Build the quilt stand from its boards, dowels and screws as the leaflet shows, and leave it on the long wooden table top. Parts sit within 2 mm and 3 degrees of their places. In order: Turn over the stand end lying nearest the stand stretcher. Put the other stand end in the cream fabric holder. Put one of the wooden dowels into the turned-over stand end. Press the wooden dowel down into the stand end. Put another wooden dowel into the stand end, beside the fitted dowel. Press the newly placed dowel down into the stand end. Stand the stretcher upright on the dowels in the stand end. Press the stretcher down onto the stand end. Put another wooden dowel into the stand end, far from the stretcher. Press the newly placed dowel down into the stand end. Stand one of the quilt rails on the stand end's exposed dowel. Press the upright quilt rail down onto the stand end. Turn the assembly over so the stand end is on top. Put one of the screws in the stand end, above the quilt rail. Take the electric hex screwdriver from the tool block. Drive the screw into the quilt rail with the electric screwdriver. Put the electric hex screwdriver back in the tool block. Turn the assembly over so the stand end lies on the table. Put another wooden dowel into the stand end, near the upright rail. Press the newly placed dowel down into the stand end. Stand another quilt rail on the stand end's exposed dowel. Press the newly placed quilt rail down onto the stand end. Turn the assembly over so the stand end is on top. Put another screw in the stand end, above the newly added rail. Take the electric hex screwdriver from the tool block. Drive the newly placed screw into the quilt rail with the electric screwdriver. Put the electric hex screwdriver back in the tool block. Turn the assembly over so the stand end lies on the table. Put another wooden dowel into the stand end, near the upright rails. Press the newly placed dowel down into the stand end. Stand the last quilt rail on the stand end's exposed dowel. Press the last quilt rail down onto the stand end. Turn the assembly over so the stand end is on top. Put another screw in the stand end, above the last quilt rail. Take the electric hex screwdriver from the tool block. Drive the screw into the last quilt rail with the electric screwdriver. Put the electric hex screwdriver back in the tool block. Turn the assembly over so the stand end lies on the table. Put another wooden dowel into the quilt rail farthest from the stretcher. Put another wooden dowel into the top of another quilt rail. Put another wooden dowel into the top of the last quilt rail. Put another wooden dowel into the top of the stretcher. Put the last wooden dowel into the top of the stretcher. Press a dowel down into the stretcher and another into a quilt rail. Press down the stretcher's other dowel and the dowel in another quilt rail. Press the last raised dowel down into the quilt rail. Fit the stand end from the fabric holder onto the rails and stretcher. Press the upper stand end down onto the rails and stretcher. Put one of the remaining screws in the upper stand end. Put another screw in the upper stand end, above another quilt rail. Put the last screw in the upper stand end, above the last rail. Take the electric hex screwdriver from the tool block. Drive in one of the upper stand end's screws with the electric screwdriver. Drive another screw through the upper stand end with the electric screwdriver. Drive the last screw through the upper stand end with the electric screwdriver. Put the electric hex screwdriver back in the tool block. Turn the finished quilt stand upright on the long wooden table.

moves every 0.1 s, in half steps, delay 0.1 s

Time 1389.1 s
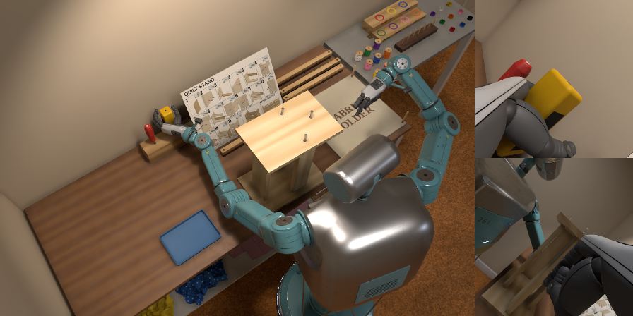C559 R610825495461587469432450446000t521544580i517548625m506544575e686829480 L424852516465500594594500535050t515486624i521421625m504421625e496860418

Li500505500m500505500
Li500505500m500505500
Li500505500m500505500
Li500505500m500505500
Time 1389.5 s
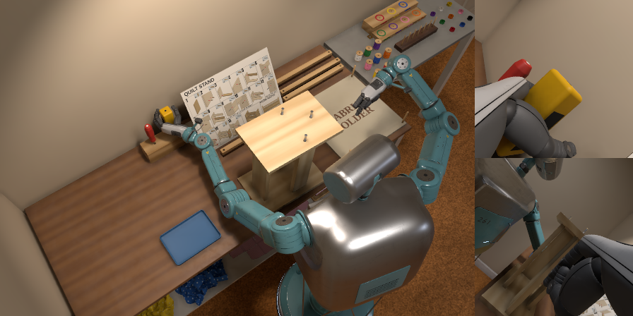C559 R610825495461587469432450446000t521544580i517548625m506544575e686829480 L424852516465500594594500535046t515488624i521427625m504427625e496860418

Li500505500m500505500
Li500505500m500505500
Li500505500m500505500
Li500505500m500505500
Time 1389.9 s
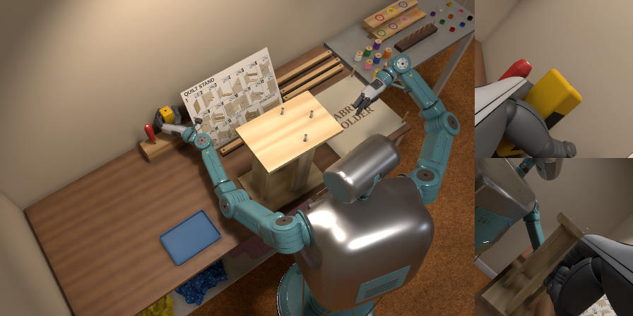C559 R610825495461587469432450446000t521544580i517548625m506544575e686829480 L424852516465500594594500535039t515488624i521434625m504434625e496860418

Li500505500m500505500
Li500505500m500505500
Li500503500m500505500
Li500499500m500505500
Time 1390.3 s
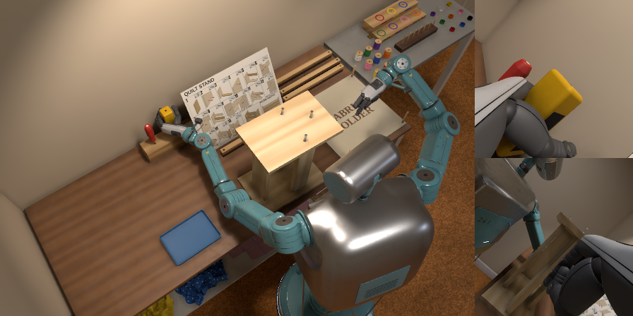C559 R610825495461587469432450446000t521544580i517548625m506544575e686829480 L424852516465500594594500535034t515488624i521439626m504440625e496860418

Li500499500m500505500
Lm500505500
Lm500505500
Lm500505500
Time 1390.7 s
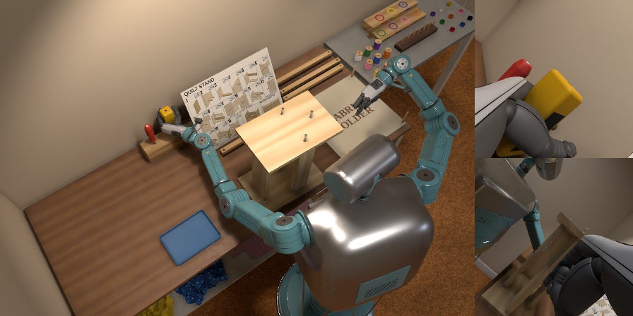C559 R610825495461587469432450446000t521544580i517548625m506544575e686829480 L424852516465500594594500535032t515488624i521437626m504446625e496860418

Lt500487499i500507498m500502499
Lt502470494i499517494m500506496
Lt503457486i499525488m501510493
Lt503464486i499524488m501510494
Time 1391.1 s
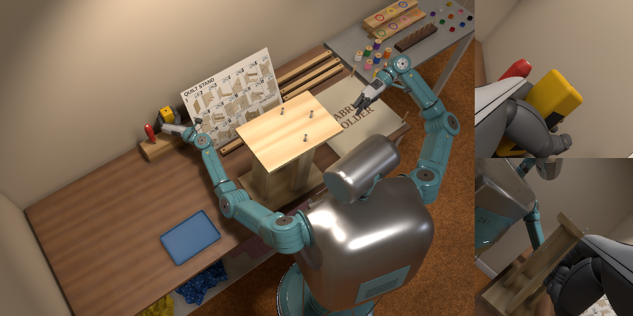C559 R610825495461587469432450446000t521544580i517548625m506544575e686829480 L424852516465500594594500535000t517464620i520447622m505453622e496860418

Lt502477491i499524488m500510496
Lt502482494
Lt501482493i499520492
Lt501479491
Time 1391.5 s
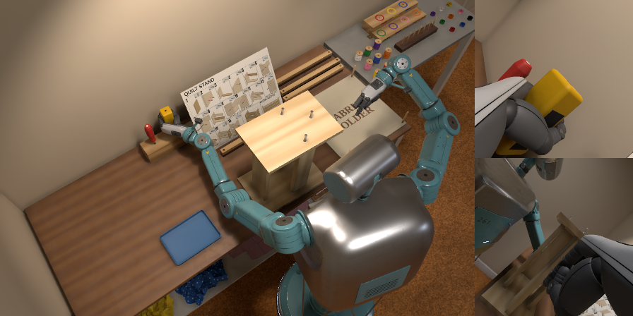C559 R610825495461587469432450446000t521544580i517548625m506544575e686829480 L424852516465500594594500535000t517462620i521447623m505458620e496860418

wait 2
L502498498502500504500
L506494497503500506500i498522489m500506496
L506492497
L502486498502500504500
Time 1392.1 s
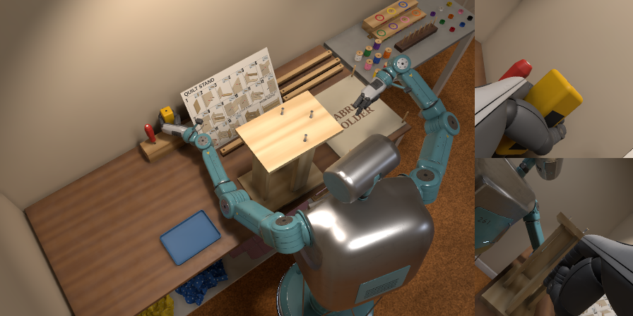C559 R610825495461587469432450446000t521544580i517548625m506544575e686829480 L424852516465498594594501535000t516462620i521448622m505458620e496862417

L500482500500500502500
L500478500t501479491i498520491m500506495
L500476500
L500474500
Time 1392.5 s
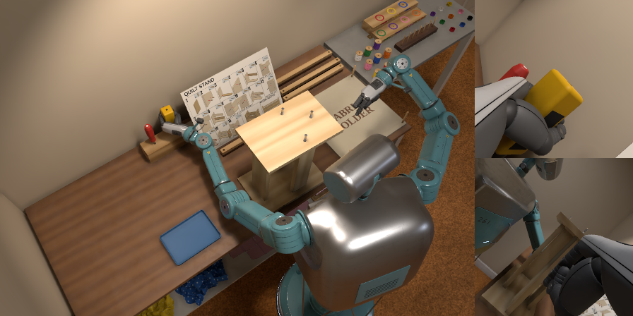C559 R610825495461587469432450446000t521544580i517548625m506544575e686829480 L425848516465497594594502535000t516462620i521448622m505459619e496861417

L498472500
L498470500
L500468500
L500466500
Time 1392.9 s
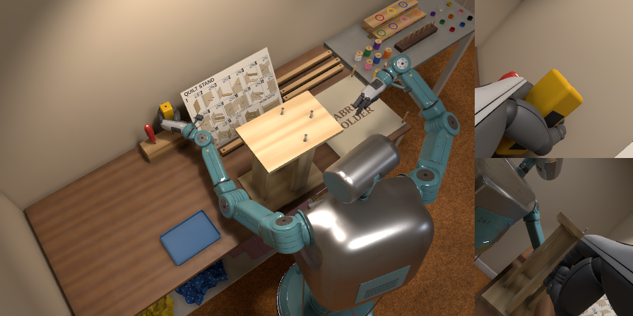C559 R610825495461587469432450446000t521544580i517548625m506544575e686829480 L424843516465497594594502535000t516462620i521448622m505459619e495860418

L500466500
L500466500t500480492m500506496
L500462500
L502464498
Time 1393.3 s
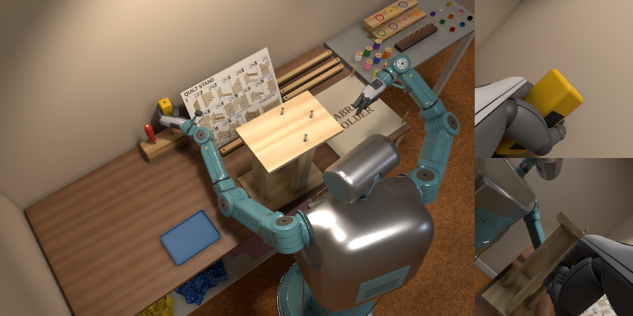C559 R610825495461587469432450446000t521544580i517548625m506544575e686829480 L424836516465497594594502535000t516462620i521448622m505459619e494858418

L502476500
L500490500498500500500m500507495
hold
hold
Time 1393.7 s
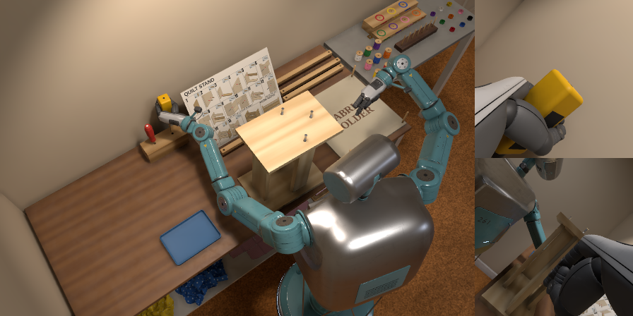C559 R610825495461587469432450446000t521544580i517548625m506544575e686829480 L424832516465497594594502535000t516462620i521448622m505460619e494857419

hold
L503480494
L501458488e487492493
L502432480e479484492
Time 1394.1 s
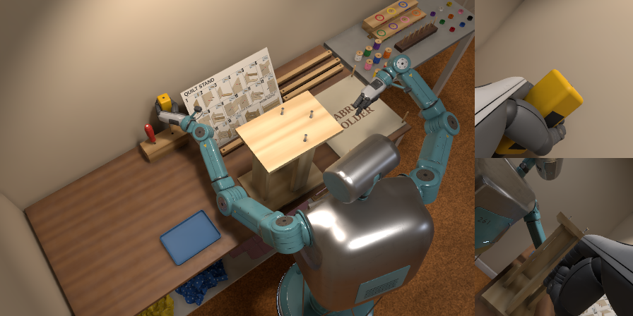C559 R610825495461587469432450446000t521544580i517548625m506544575e686829480 L424828515465497594594502535000t516462620i521448622m505460618e493856418

L500418474m501508495e476480494
L503406470e478474496
L503402468e476470496
L509410465500508500500i498520491m501508494e471476483
